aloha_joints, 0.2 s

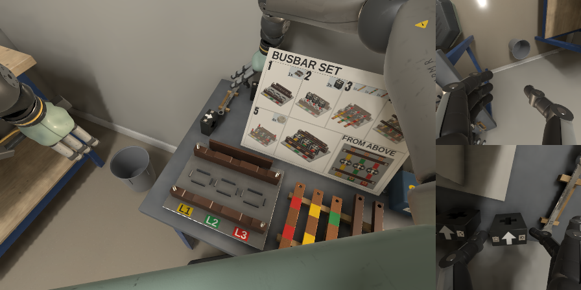R joints 101 19 -125 52 -67 24 51, 709 -258 64, 7 -1 -100, 27 96 1, 72, tips 0 -46 145, 23 101 131, 0 44 147, -23 101 130. L joints 122 59 -111 133 -80 -3 22, 477 279 175, 33 4 -94, 72 63 28, 54, tips 0 37 145, 23 -35 147, 0 -35 147, -23 -35 147. Torso joints 726. Base. Head -9 56. Camera 127 -10 591, 55 -9 -83, -16 -99 0
[2.129, 1.034, -1.938, 2.318, -1.403, -0.051, 0.376, 0.43, 0.000, 0.037, 0.145, 0.023, -0.035, 0.147, 0.000, -0.035, 0.147, -0.023, -0.035, 0.147, 1.756, 0.324, -2.177, 0.899, -1.176, 0.418, 0.899, 0.57, 0.000, -0.046, 0.145, 0.023, 0.101, 0.131, 0.000, 0.044, 0.147, -0.023, 0.101, 0.130, 0.726, 0.000, 0.000, 0.000, -0.156, 0.976]

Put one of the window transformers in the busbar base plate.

[2.129, 1.034, -1.938, 2.318, -1.404, -0.051, 0.376, 0.43, 0.000, 0.037, 0.145, 0.023, -0.035, 0.146, 0.000, -0.035, 0.146, -0.023, -0.035, 0.146, 1.754, 0.322, -2.177, 0.895, -1.175, 0.418, 0.899, 0.57, 0.000, -0.046, 0.145, 0.023, 0.103, 0.129, 0.000, 0.043, 0.147, -0.023, 0.103, 0.129, 0.726, 0.000, 0.000, 0.000, -0.154, 0.976]
